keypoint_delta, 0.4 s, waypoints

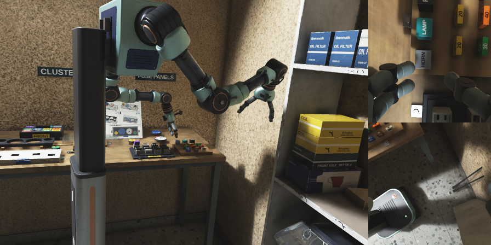R 348 242 1239, -12 90 42, 99 15 -4, 126, tips 0 -75 146, 12 74 147, -12 74 147. L -21 471 1601, 32 94 12, 31 2 -95, 33, tips 0 25 145, 12 -25 146, -12 -25 146. Base. Camera 561, 2 24 97, 100 -7 0

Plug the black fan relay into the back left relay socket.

R500500500500500500500501500 L598509544503499494500500503t500501500i500500500m500500500
